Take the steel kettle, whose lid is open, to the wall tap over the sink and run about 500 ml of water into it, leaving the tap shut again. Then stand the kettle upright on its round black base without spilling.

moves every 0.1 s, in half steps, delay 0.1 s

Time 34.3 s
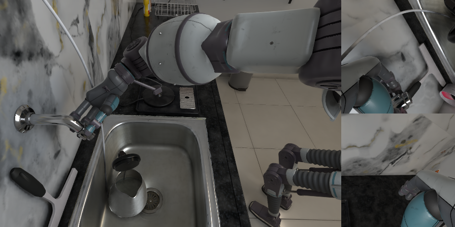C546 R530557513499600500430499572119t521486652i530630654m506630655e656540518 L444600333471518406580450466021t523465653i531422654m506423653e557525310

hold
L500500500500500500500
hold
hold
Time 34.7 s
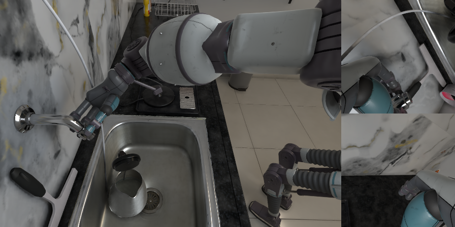C546 R530557513499600500430499572119t521486652i530630654m506630655e656540518 L444600333470518406579450465021t523465653i531422654m506423653e558525309

hold
Lt503472491i499516495m500507498
Lt501492498i500505499m500502500
Lt500501500i500499500m500499500
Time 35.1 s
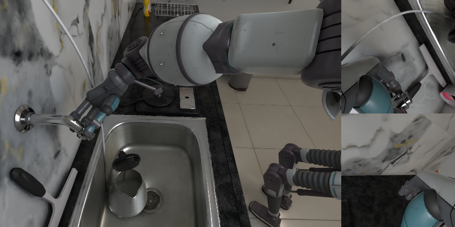C546 R530556513499600500430499572119t521486652i530630654m506630655e656540518 L444600333471518406579450465022t523465654i531422654m505423653e558525309

hold
Li500499500
Lt500500499i500499500m500499500
Lt500503500i500497500m500497500
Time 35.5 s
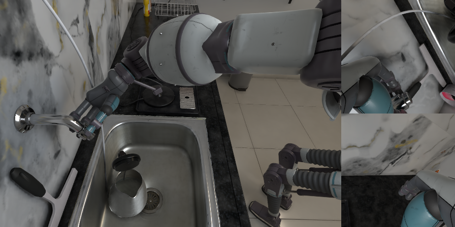C546 R530556513499600500430499572119t521486652i530630654m506630655e656540518 L444600333471518406580450466026t522467654i531420655m506422653e557525309

Lt500507499i500493499m500491500
Lt499509500i499490500m500488501
Lt499509500i499488500m500487501
Lm500491501
